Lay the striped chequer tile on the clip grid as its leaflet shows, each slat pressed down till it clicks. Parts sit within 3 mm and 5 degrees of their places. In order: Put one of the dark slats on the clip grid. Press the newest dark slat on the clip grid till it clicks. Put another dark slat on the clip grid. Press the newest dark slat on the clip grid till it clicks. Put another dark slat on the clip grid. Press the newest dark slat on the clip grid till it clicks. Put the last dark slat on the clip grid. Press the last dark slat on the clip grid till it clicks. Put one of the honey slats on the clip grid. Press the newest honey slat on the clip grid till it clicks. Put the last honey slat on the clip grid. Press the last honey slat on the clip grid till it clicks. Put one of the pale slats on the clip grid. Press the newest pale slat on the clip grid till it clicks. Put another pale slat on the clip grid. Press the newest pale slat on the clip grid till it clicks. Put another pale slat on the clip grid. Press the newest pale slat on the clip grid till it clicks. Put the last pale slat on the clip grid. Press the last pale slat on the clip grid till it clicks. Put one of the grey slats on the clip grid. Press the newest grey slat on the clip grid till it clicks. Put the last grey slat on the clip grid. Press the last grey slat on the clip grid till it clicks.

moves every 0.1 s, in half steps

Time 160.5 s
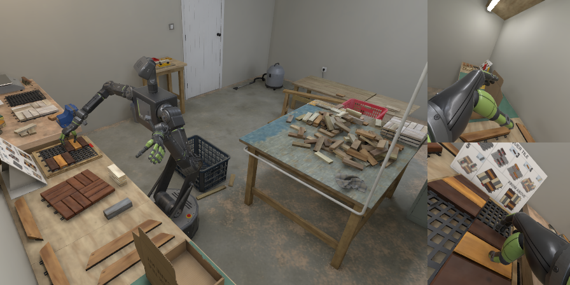C533 R242771660487598488428482433055t514512624i524582626m507582625r490540566l479540559e305695738 L423683495446535423431534564096t515512623i521394624m504394625r487393622l472396602e467742557

R497530501
R497532501t502500501
R497532501
hold
Rt503499501
R495532502t504498501
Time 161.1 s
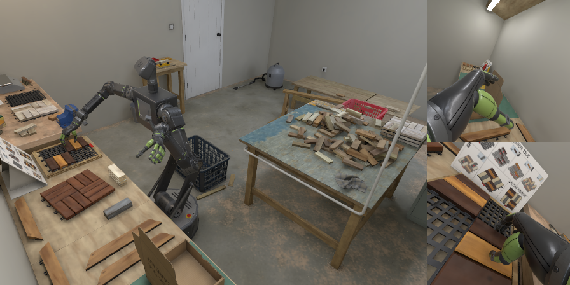C533 R242771660488599488428483432054t513513624i524582626m507582625r490540566l479540559e305695738 L423683495446535423431534564096t515512623i521394624m504394625r487393622l472396602e467742557

Rt505498501
hold
R496526500t505495501i500502500m500502500
R500490500500500500500t506494501
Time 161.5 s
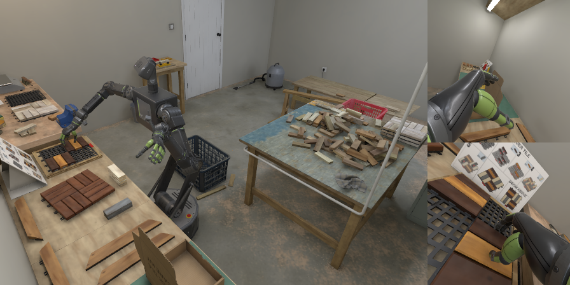C533 R242771660488599489428484432055t513513624i524583626m507583625r490540566l479540559e305695738 L423683495446535423431534564096t515512623i521394624m504394625r487393622l472396602e467742557

R506450492t506493501i500502500
R519428467495500506500t502496501
R546438442494500508500t498500500
R564462419491500509500t497502500
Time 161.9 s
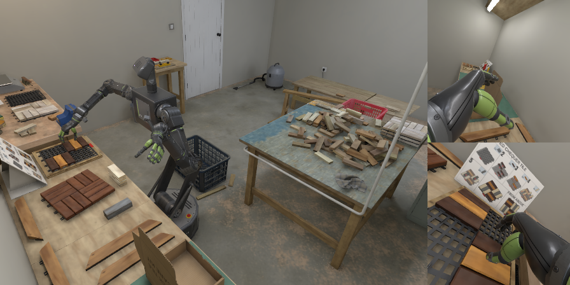C533 R248759651485598487429480433062t517508625i524584626m507584625r490540566l479540559e305691739 L422683495446535423431534564096t515512623i521394624m504394625r487393622l472396602e467742557

R573482405491500511500t497502499
R579496402491500511500
R580498404488500512500
R585498408491500511500
